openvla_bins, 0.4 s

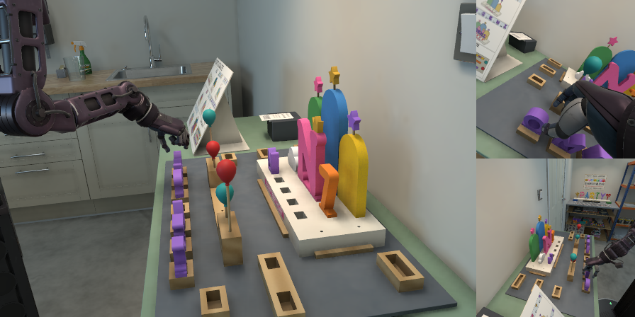R -168 -31 1104, 9 80 59, 98 -17 9, 22, tips 13 15 105, 13 64 105, 5 36 62, -9 34 55, -18 33 50. Base. Camera 463, -6 -93 -36

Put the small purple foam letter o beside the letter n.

128 133 131 128 128 128 48 128 132 128 128 124 128 128 128 128 128 128 128 128 128 128 128 128 128
